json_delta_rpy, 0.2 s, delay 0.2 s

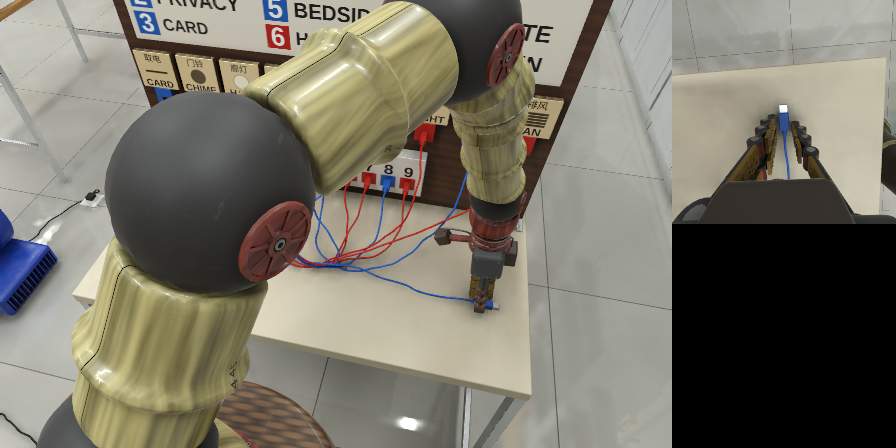R 513 -363 23, -1 -12 -99, -99 11 0, 23. Camera -42 -175 820, 66 12 -74, 17 -99 -1

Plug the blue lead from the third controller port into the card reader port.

{"arm": {"grip": 0.01}}
